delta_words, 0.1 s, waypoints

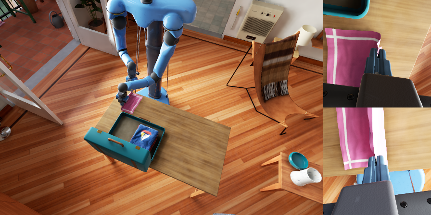R -222 1230 948, -5 91 -42, -94 11 34, 2. L -289 1229 788, -17 99 -3, -91 -14 39, 2. Base. Camera 1310, 4 85 53, 100 -4 0

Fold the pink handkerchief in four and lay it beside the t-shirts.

R right 48 down 21 near 22 tipaway 2 tipright 2 close 2 L right 51 down 22 near 23 tipaway 0 close 1 B500501500
